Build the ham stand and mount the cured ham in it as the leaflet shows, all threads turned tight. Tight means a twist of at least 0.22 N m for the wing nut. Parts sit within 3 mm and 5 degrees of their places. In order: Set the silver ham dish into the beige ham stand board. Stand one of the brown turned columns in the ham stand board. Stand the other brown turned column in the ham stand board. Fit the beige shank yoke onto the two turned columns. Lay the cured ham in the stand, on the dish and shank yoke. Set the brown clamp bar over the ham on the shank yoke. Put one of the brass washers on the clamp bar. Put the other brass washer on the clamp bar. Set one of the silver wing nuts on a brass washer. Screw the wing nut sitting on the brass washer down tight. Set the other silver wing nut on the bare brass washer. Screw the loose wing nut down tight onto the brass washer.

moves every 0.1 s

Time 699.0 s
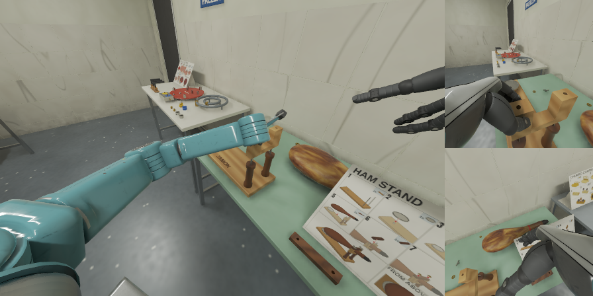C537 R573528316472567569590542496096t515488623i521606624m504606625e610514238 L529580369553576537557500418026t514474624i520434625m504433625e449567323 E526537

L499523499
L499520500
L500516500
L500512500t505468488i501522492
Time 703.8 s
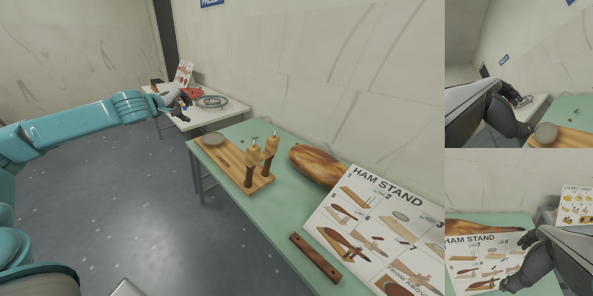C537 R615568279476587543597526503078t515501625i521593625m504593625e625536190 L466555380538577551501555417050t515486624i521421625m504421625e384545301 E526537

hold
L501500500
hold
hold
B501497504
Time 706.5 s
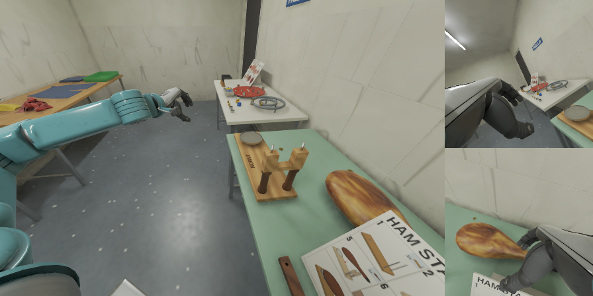C537 R614568279476587543597526503078t515501625i521593625m504593625e625536191 L466555380538577551501555417050t515486624i521421625m504421625e384545300 E526537

E449500
E416500
E388500
E370500
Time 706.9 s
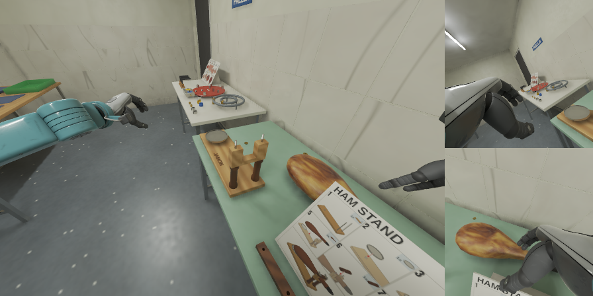C537 R593568312464587534591526532078t515501625i521593625m504593625e630536231 L421555364521577560526555421050t515486624i521421625m504421625e367545263 E508537

E365500
E374500
E396500
E429500
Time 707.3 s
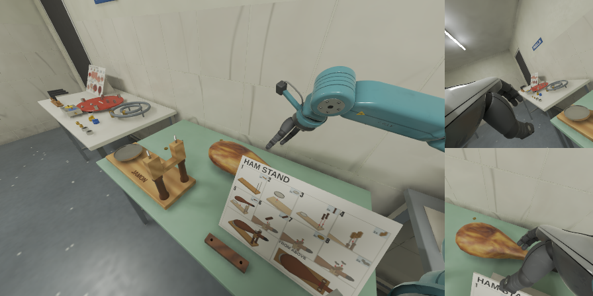C537 R534568351452587509561526575078t515501625i521593625m504593625e608536301 L360555303486577562564555447050t515486624i521421625m504421625e367545189 E476537

hold
hold
hold
hold
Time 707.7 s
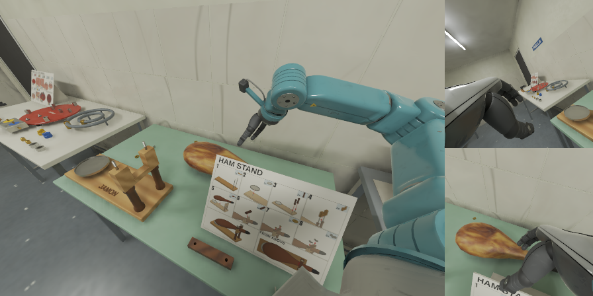C537 R517568354451587503550526583078t515501625i521593625m504593625e597536315 L351555284478577560571555456050t515486624i521421625m504421625e374545172 E469537

hold
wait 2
R509508502500499498500
R518518505500499497500
R527527507500498496500
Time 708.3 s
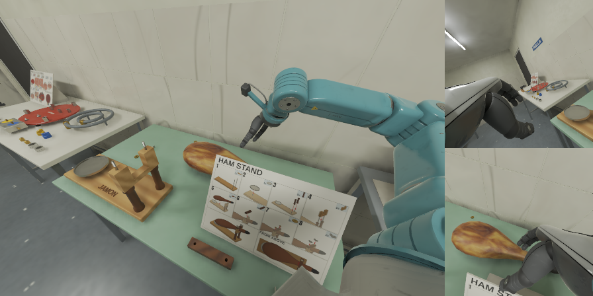C537 R519570355452588502550525583078t515501625i521593625m504593625e600537313 L351555284478577560571555456050t515486624i521421625m504421625e374545172 E469537

R531532508500497495500
R534535509500497494500
R535536509500497493500
R536537509500497493500
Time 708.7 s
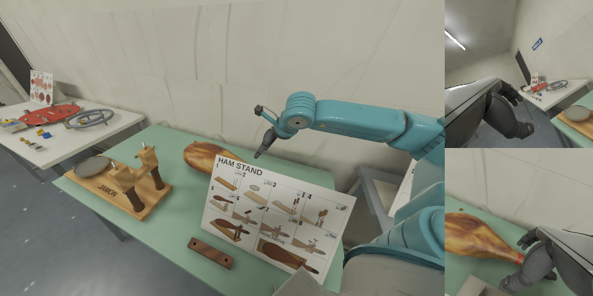C537 R535586359460592500548521585078t515501625i521593625m504593625e608540305 L351555284478577560571555456050t515486624i521421625m504421625e374545172 E468537

R536537510501497494500
R536536510501497494500
R535536509500497494500
R535536509500498494500
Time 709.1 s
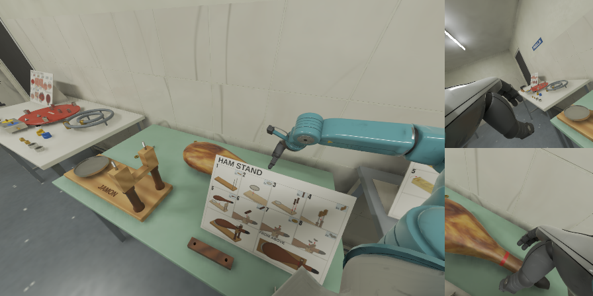C537 R550601363469595499546516588078t515501625i521593625m504593625e612541298 L351555284478577560571555456050t515486624i521421625m504421625e374545172 E468537

R535536509500498494500
R535536509500497493500
R533534509501497494500
R526527507501498495500
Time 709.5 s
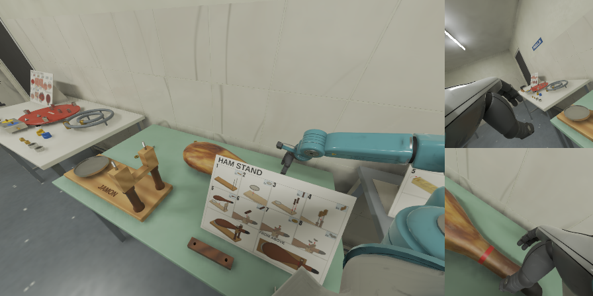C537 R565617366477597497543512589078t515501625i521593625m504593625e614542296 L351555284478577560571555456050t515486624i521421625m504421625e374545172 E468537

R518518504500499497500
R511511503500499498500
R507507502
R503504501
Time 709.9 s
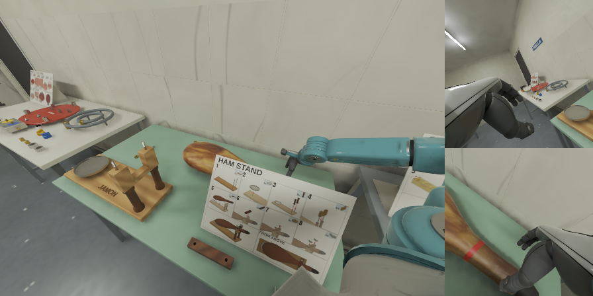C537 R571623368481598497542511590078t515501625i521593625m504593625e614542296 L351555284478577560571555456050t515486624i521421625m504421625e374545172 E468537

R501502500
R501500500500500499500
hold
hold
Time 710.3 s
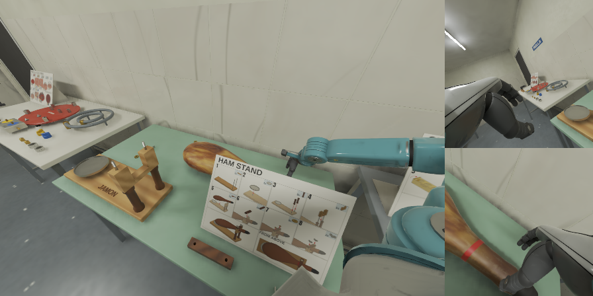C537 R571623368482598497542510590078t515501625i521593625m504593625e613542297 L351555284478577560571555456050t515486624i521421625m504421625e374545172 E468537

R499500500
hold
R498507500
R496519499
R495529499
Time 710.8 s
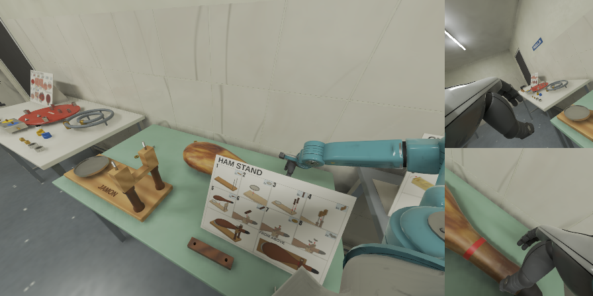C537 R570626368482598497542510590078t515501625i521593625m504593625e612543298 L351555284478577560571555456050t515486624i521421625m504421625e374545172 E468537

R494534498
R493534499
R493531499
R495526500501501501500
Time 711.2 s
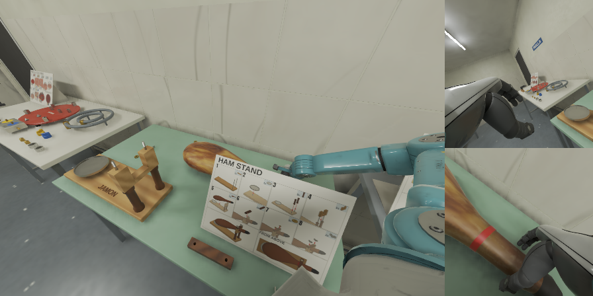C537 R567640367481598497542511590078t515501625i521593625m504593625e608547305 L351555284478577560571555456050t515486624i521421625m504421625e374545172 E468537

R496521499
R497513499500500500500
R498506500
hold
